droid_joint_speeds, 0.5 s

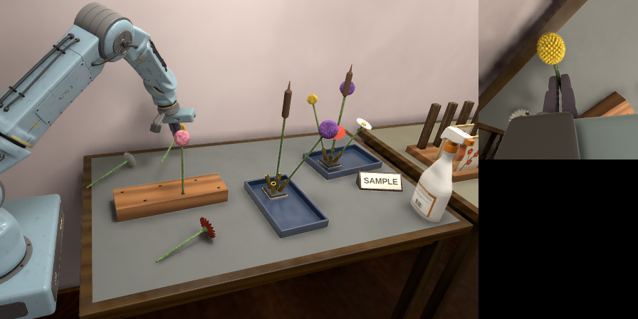R joints -31 50 21 85 -51 45 -2, 532 425 85, 25 7 -97, 86 -47 19, 5. Torso joints 512. Base. Camera 330 -659 628, 32 80 -50, 94 -33 7

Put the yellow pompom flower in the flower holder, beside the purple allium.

[-0.20, -0.31, -0.39, 0.26, -0.40, -0.11, 0.55, 0.91, -0.002, 0.000, 0.000, 0.000]
